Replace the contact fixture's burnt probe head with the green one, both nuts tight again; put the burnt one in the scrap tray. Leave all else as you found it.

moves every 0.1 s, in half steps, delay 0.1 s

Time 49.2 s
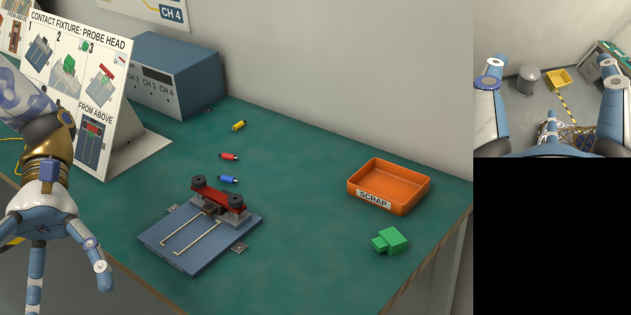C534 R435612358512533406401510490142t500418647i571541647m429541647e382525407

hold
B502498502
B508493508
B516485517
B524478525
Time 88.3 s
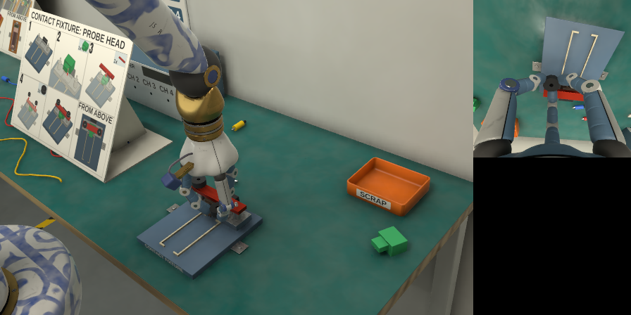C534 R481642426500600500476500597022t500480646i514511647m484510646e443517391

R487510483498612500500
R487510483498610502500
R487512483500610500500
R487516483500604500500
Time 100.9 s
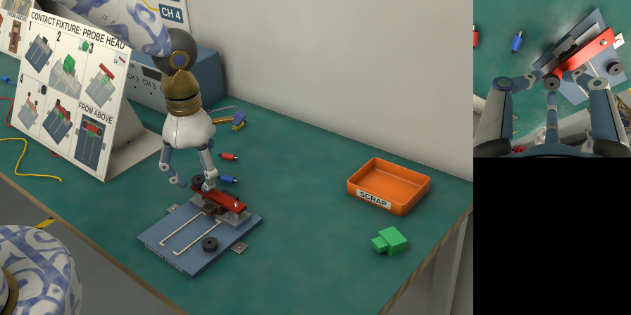C534 R471644452500600500442500419038t500472646i524514647m476513647e413529429

R500498500500604500500
R500500500498566500500
R500500500498524500500
R500500500500504500500
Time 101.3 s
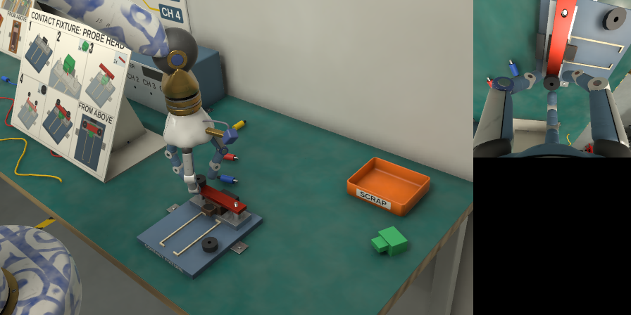C534 R471644452500600500410500457038t500472646i524514647m476513647e410532432

hold
Rt500502500i498499500m503499500
R500500498t500504500i496498500m505497500
R500502498t500504500
R500502500500498500500t500504500i496497500m505497500
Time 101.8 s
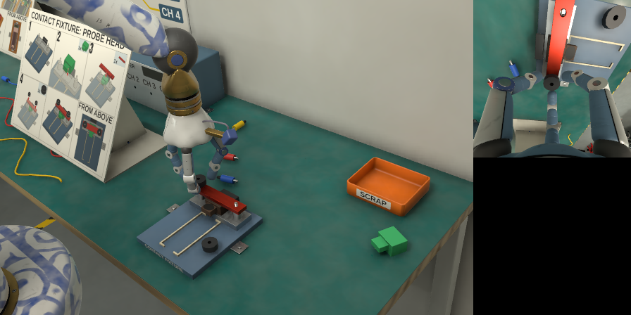C534 R471644452500600500410500457033t500475646i521513647m479512647e410532432

R502500500500496500500t500504500i496497500m505497500
R502498500500492500500t500504500i496497500m505497500
R500500500500484500500t500505500i496498500m502499500
R500500498500468500500t500502499i497499499m504498498
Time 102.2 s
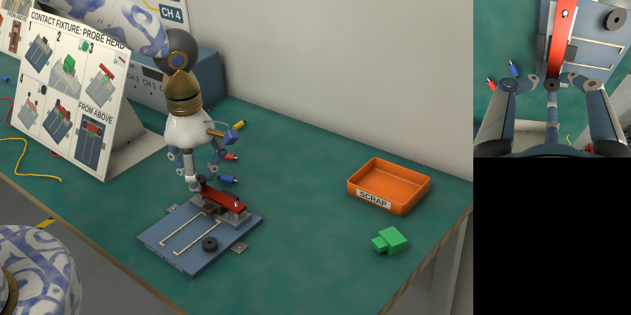C534 R471645452500600500412500453025t500479647i518510647m483510648e410532432

R500500498500448500500t500506497i492495496m509495495
R500500500500422500500t500508496i489493494m513493493
R500500500500398500500i491493495m513494494
R500498500502390500500t500509496i489492494m514494493
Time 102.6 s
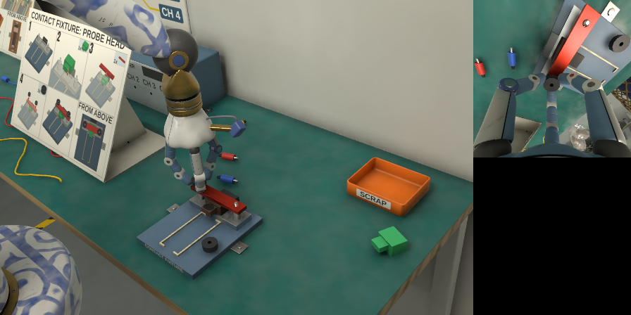C534 R471645452500600500443500418022t500480646i516510646m484509647e414529428

R500498500502388500500t500510495i488492493m515493492
R500498500500390500500t500511495i487491492m516492491
R498498500500388500500m516492492
R498498500500388500500
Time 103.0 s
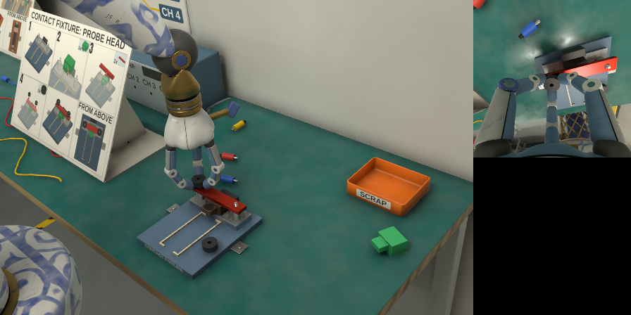C534 R471645452500600500522500403022t500480646i516510646m484509646e420525423

R500498500502390502500
R498498502502388502500
R498498500500388500500
R498498500500388500500
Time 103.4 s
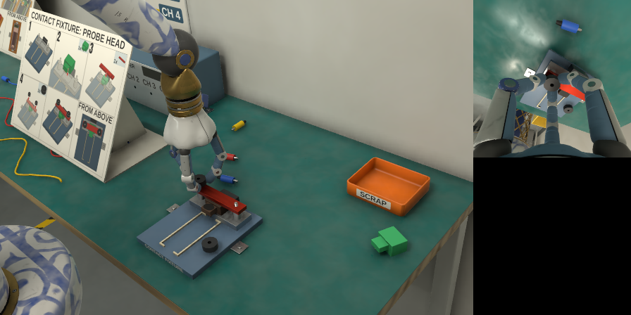C534 R471645452500600500587500451022t500481646i517510646m485509646e426523418

R498498500500388502500
R498498500502388502500
R498498500502388502500
R498498500500388500500
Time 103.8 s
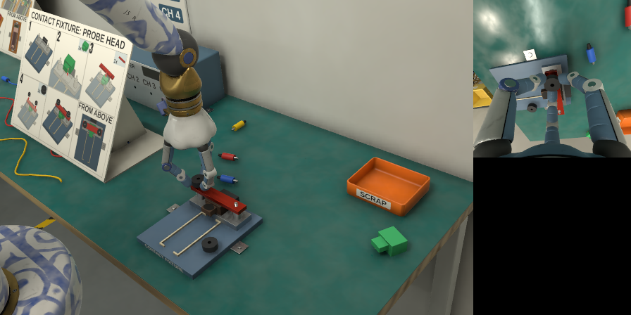C534 R472645452500600500595500531022t500481646i517510646m484510647e433522413

R498498500500388500500
R496498499500388502500
R498498500500388502500
R498498500500388500500
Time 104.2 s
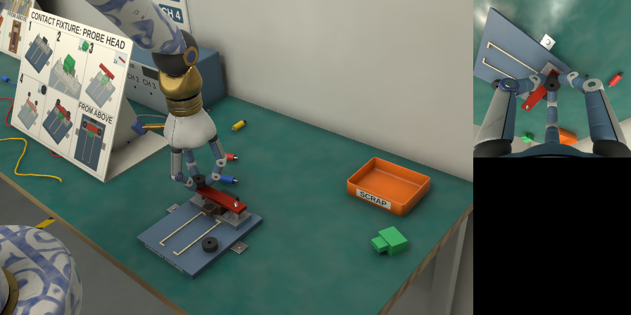C534 R472645452500600500540500592022t500481646i516510646m484509647e438522408

R496498497500390500500e521502483
R496498497500390502500
R498498498500388502500
R498498498500388502500
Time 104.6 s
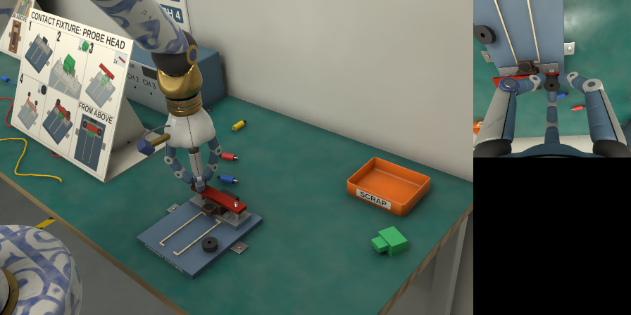C534 R471645452500600500460500592022t500481646i516510646m484509647e443523404

R498498498500388500500
R498498498500388500500
R498498498500388500500
R498498498500388502500
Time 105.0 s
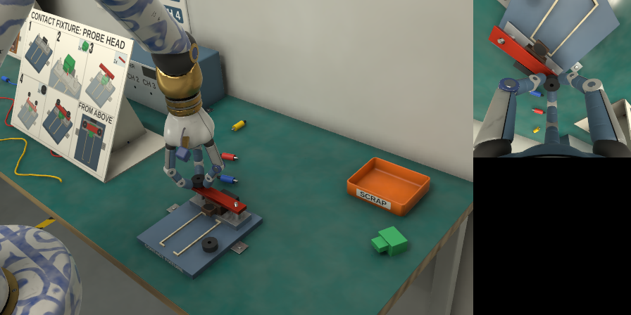C534 R471645452500600500405501532022t500480646i516510646m484509647e449524399

R500498498500388502500
R500498500502388500500
R500498500502388500500
R500498500502388500500
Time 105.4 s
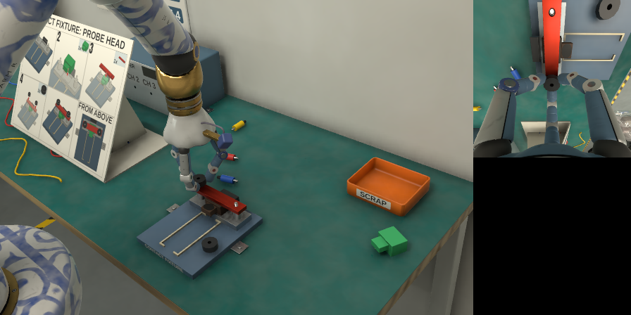C534 R471645452500600500413500451022t500480646i516509646m484509647e456528394

R500498500500396500500
R500498500500434500500
R500498500500476500500
Rt500509497i489492495m514494493
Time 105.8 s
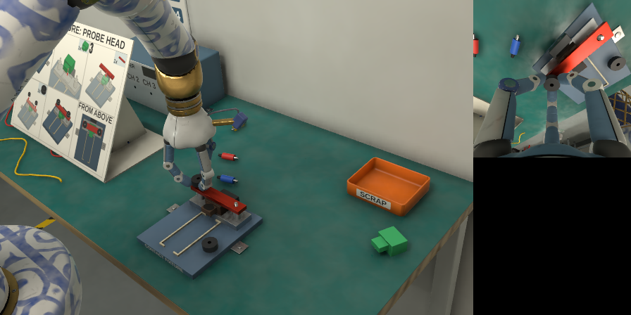C534 R471645452500600500456500410022t500480646i516509646m484509647e459530391

Rt500507497i492493496m512495494
hold
Ri491493495
Rt500504499i495497498m506497498
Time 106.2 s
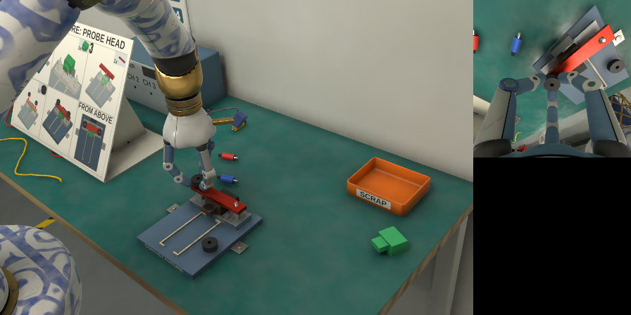C534 R471645452500600500456500410022t500480646i517509646m485509647e459530391

R500498500500504500500t500501500i499500500m500499500
R500498500500516500500t500499500i501501500m499500500
R500498500500536500500t500498500i501501500m499501500
R500498500500562500500i502501499m498501499
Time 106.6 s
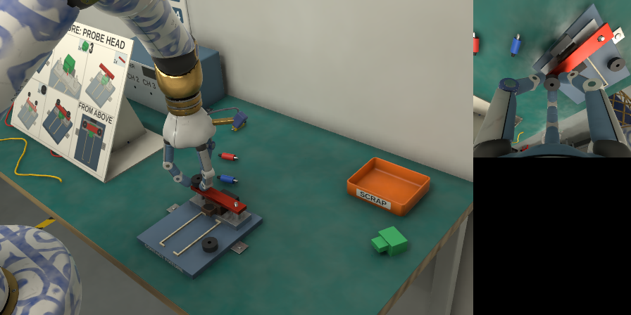C534 R471645452500600500449500414025t500479647i519510647m483510647e458529392

R500498500500590500500t500497499m498501499
R500498502500606500500t500495500i505503500m492503499
R500498500498612500500m494503500
R500498500498614500500
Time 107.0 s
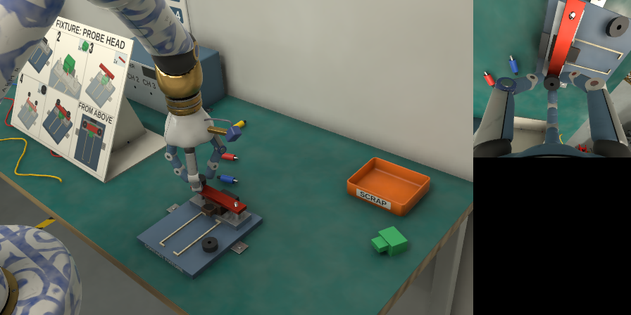C534 R471644452500600500403500476036t500474646i523512646m478513646e453526396

R498500500500612500500
R500500500500612500500
R500500500498612500500
R500500500498614500500
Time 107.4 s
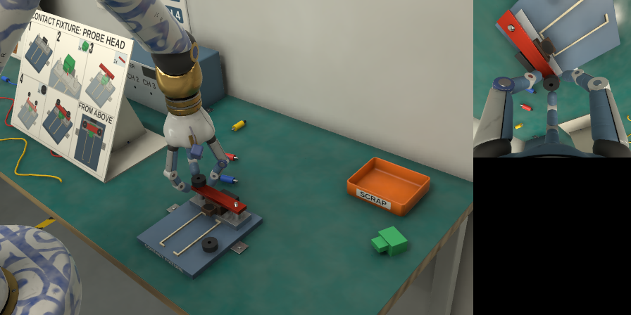C534 R471644452500600500412500547039t500473647i524513647m476514646e447523401

R500500500500612500500
R500498500500612500500
R500498500498612500500
R500500500498612500500
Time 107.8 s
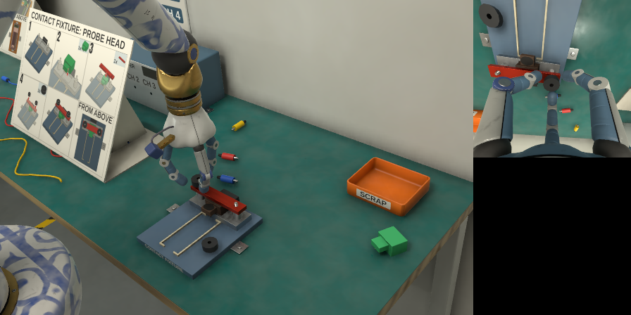C534 R471644452500600500477500597039t500473647i524513647m476514646e441522406

R500500500500612500500
R500500498500614500500
R500500498500614500500
R500500500500612500500
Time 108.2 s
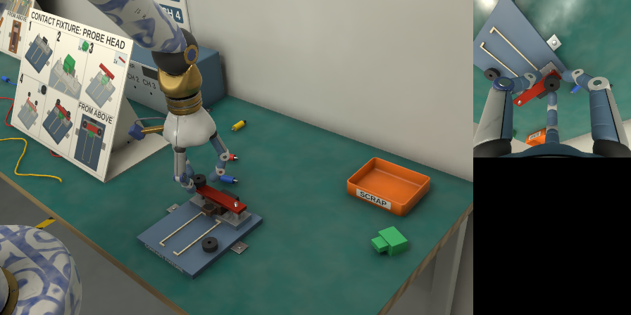C534 R471644452500600500557500582039t500473647i524513647m476514646e435522410

R500500500498612500500
R500500500498610500500
R500500500500612500500
R500500500500612500500
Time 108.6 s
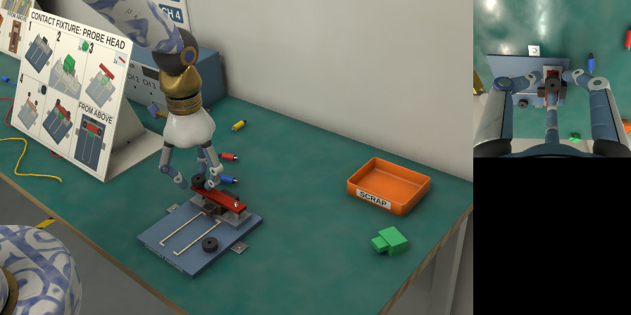C534 R471644452500600500599500513039t500473647i524513647m476514646e430522415

R498498500500614500500
R500498500498612498500
R500500498498612498500
R500500500500612500500
